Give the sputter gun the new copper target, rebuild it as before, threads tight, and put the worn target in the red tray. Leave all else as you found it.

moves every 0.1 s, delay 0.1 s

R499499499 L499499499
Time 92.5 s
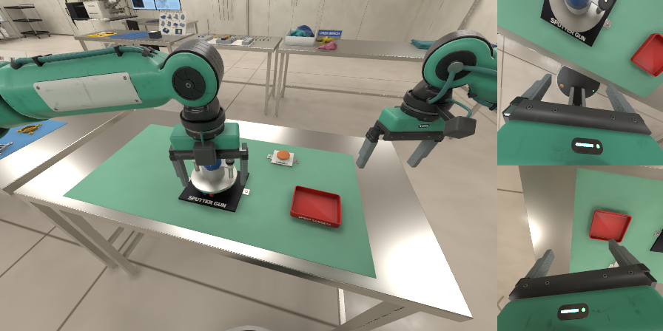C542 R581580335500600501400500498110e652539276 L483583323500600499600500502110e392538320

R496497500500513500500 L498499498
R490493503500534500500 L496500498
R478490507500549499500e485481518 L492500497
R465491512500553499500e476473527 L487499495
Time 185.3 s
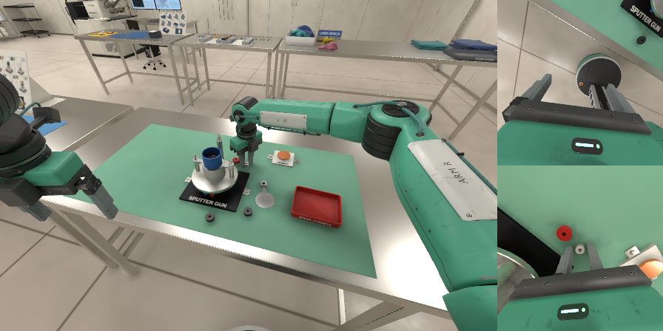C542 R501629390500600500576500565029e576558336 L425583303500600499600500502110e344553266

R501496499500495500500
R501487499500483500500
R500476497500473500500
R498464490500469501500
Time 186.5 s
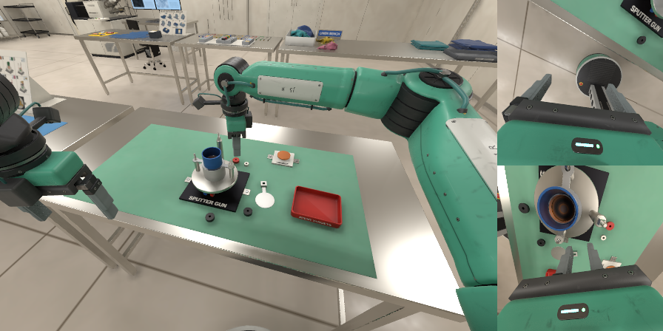C542 R491596367500600500477500597029e579542334 L425583303500600499600500502110e344553266

R495513481500476500500e498507502
R498517491500487501500e499508502
R500514497
R501510500
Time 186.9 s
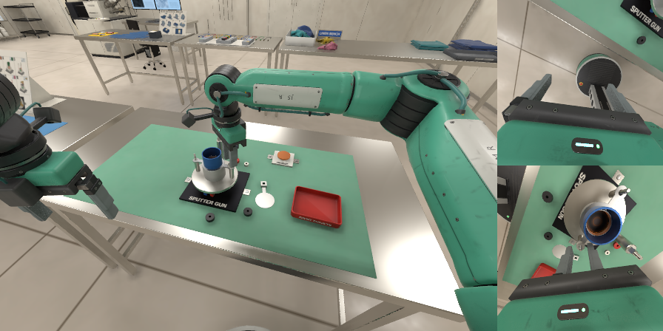C542 R489600360500600500451500587029e579544334 L425583303500600499600500502110e344553266

R501506499500500500471
hold
hold
hold
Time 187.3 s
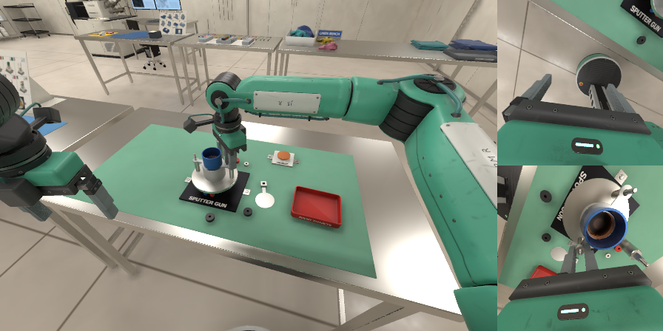C542 R489603360499600500451500587017e579546334 L425583303500600499600500502110e344553266

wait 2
R502488499
R503476500500502500500
R509466505500507500500
R518467512500513500500
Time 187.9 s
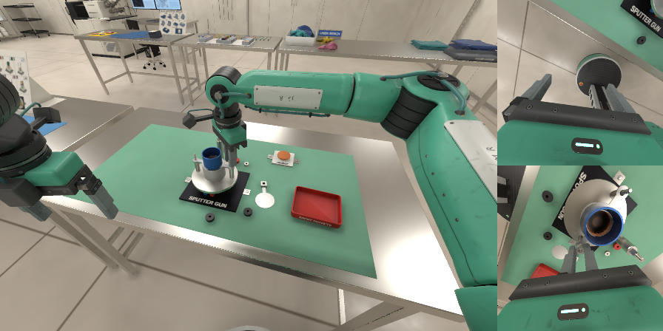C542 R489597360499600500452500588017e580542333 L425583303500600499600500502110e344553266

R530485522500518500500
R537508528500519500500
R536529527500520500500
R529541522500520500500
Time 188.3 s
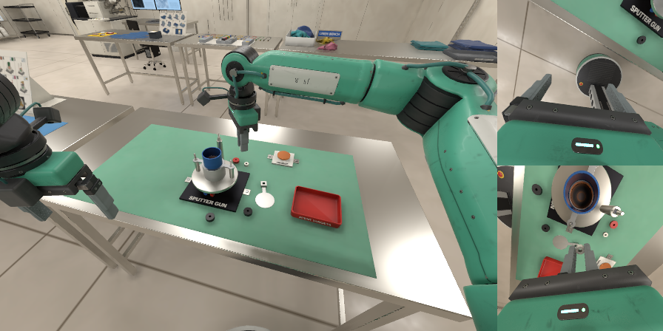C542 R502594370499600499476500597017e589543332 L425583303500600499600500502110e344553267

R521549515500519500500
R516551511501519499500e508522501
R510550506501519499500e502520502
R505544502500518500500
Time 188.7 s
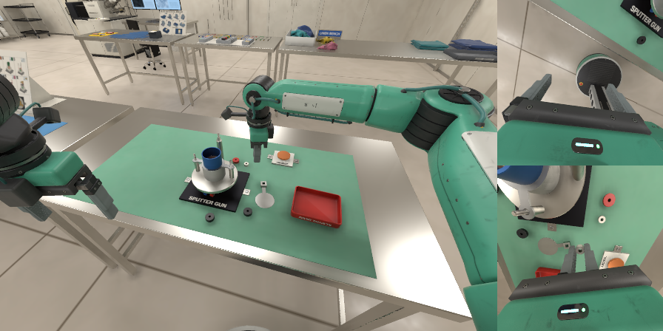C542 R510612376500600500502500600017e592551332 L425583303500600499600500502110e344553266

R502533500500511500500
R502523499
R501514499
R501508499
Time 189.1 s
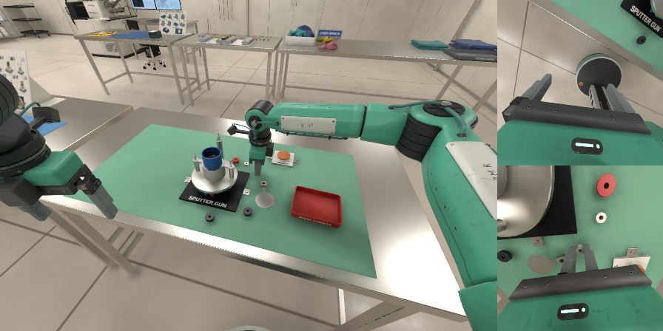C542 R511629377500600500518500598017e592558333 L425583303500600499600500502110e344553266

hold
hold
hold
R501501499500500501512
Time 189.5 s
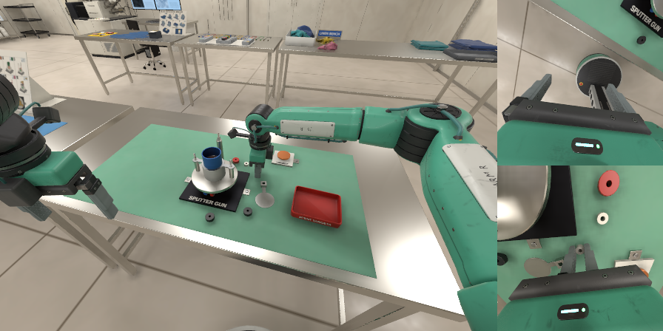C542 R511629377500600500518500598017e592559333 L425583303500600499600500502110e344553266

hold
hold
hold
R500492499
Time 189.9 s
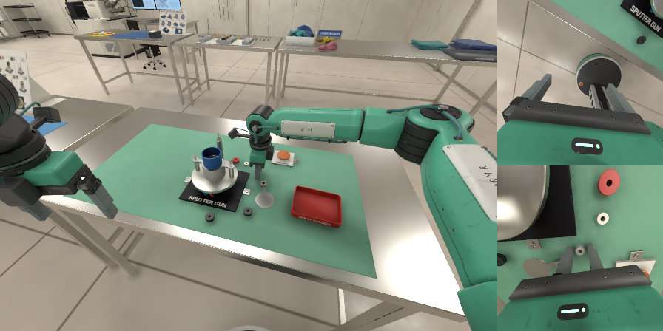C542 R511630377499600500518500598029e592559333 L425583303500600499600500502110e344553266

R501482499
R500468499500498500500
R499456498500493500500
R494448497500488500540
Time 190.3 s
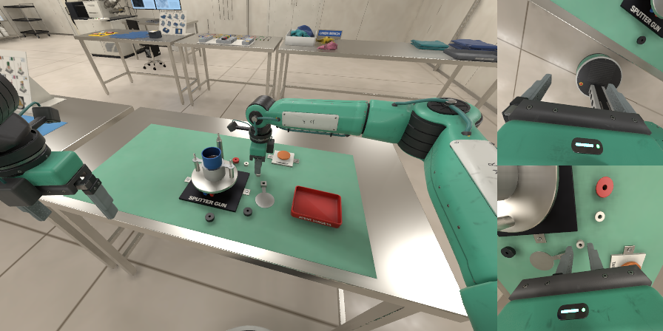C542 R511621377499600500516500599029e593556332 L425583303500600499600500502110e344553266

R489446495500485500540
R482447492500484500540
R476451490500484500533
R470456487500484500500e473477501
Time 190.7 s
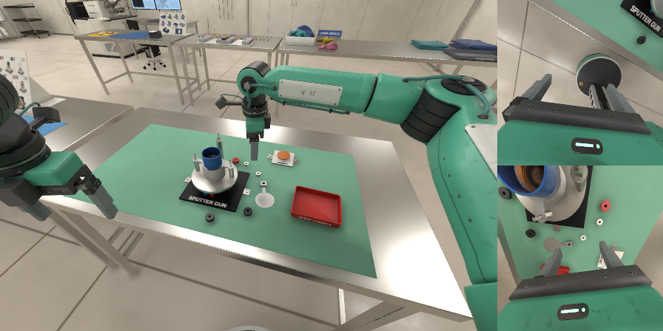C542 R504599375499600500494500600086e589546332 L425583303500600499600500502110e344553266

R464461485500483500500
R459471483500483500500
R454483482500484500500
R457501483500484500500
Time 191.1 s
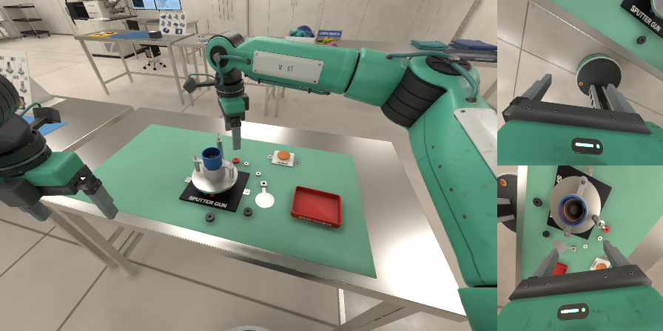C542 R486584368500600499467501595090e572537333 L425583303500600499600500502110e344553266

R466523486500484501500
R480539491500487501500
R492543496
R499537498
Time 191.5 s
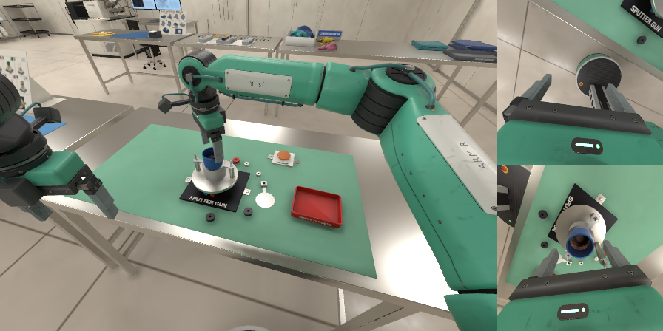C542 R475598364500600499451501587090e564544335 L425583303500600499600500502110e345553267

R501527498
R502517499
R501510499
R501505499
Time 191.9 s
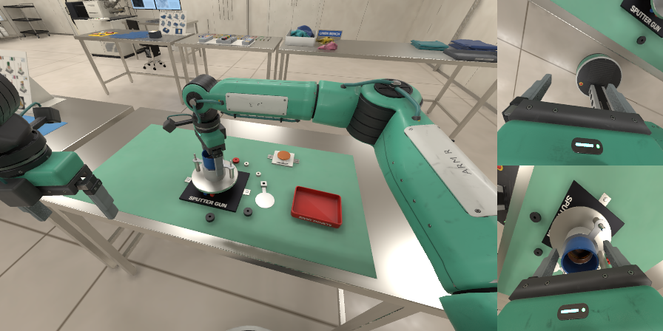C542 R475607364500600499451500587090e565549336 L425583303500600499600500502110e344553266

R501502499500499500500
hold
R502499499501500500460
R501498499501500500460
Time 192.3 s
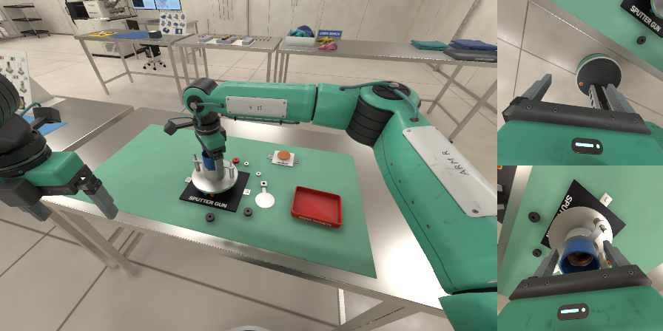C542 R475607364500600499451501587090e564549336 L425583303500600499600500502110e344553266

R501498499500500500460
R501499499500500500460
R501499499500500500490
R501499499500500500490
R501499499500500500490
hold
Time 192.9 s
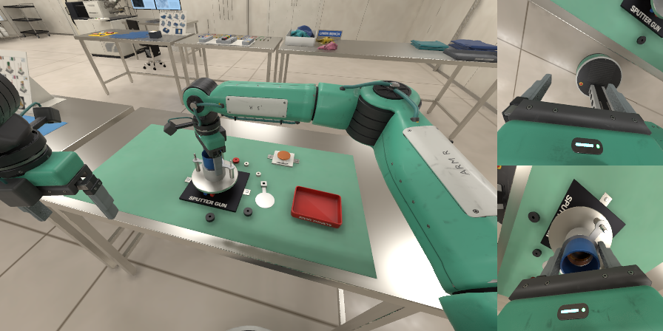C542 R475607364500600500451500587069e565549336 L425583303500600499600500502110e344553266

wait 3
R501489499
R501476499500501500500
R501461499500503500500
R503451499500506500500
R512449500500514501500e508471493
